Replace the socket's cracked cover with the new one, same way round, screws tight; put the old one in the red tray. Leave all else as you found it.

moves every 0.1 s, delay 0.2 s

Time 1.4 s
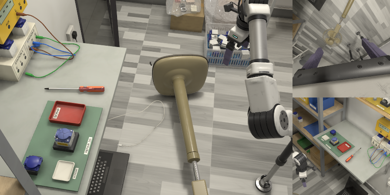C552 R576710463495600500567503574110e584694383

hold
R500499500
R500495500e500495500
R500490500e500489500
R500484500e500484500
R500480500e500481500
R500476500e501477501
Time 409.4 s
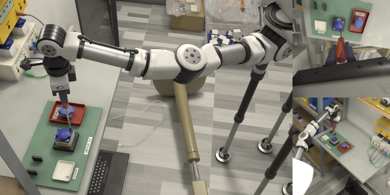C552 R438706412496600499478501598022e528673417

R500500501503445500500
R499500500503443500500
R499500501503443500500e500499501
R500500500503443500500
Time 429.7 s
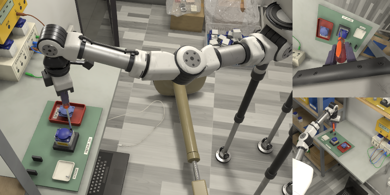C552 R438707412495600498537501407022e527676417

R497513500500511499500
R498513500500511500500
R498512500500510500500e501503494
R498512499500511499500
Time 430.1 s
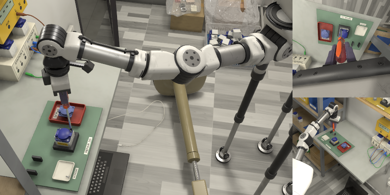C552 R438707412495600498524500403022e527675418

R497513500500511499500
R498512500500511499500
R498512500500510499500
R498513499500511500500
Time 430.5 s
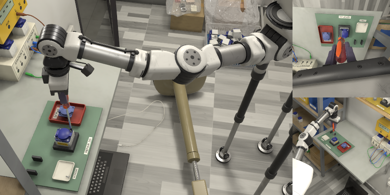C552 R438707412495600498509499400022e527675417

R498513500500511500500
R498512500500511499500
R497512500500511499500
R497513500500511499500
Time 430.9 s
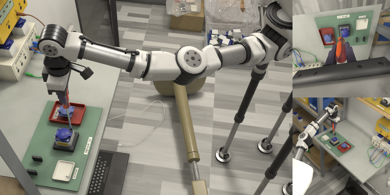C552 R438707412494600498494498400022e528675416

R498513500500510500500
R498513500500510500500
R498513499500511499500
R497513500500511499500
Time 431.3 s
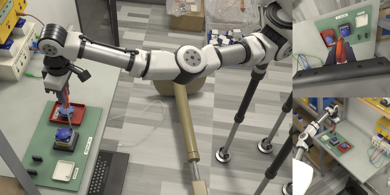C552 R438707412495600498477497403022e528675416

R497513500500511499500
R498513500500511499500
R498513499500511500500
R498513499500511500500
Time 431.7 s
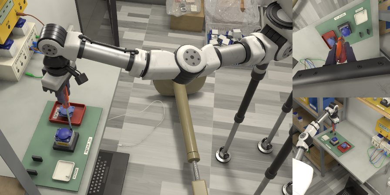C552 R438706412495600498462496407022e527675417

R498513499500511499500
R497513500500510499500
R497513500500510499500
R498513500500511500500
